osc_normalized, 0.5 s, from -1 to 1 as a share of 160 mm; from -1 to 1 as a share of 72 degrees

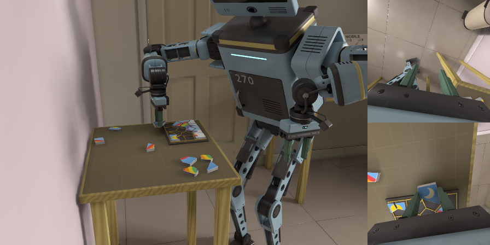R 401 -287 52, 1 0 -100, -42 -91 -1, 43. L 340 338 94, 0 0 -100, 91 -41 0, 52. Base. Camera 1185 766 542, -62 -70 -35, -75 66 -1

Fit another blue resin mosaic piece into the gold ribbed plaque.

[-0.405, -0.117, -0.056, 0.000, -0.002, -0.049, 0.30, 0.000, 0.000, 0.000, 0.000, 0.000, 0.000, 0.05, 0.000, 0.000, 0.000]
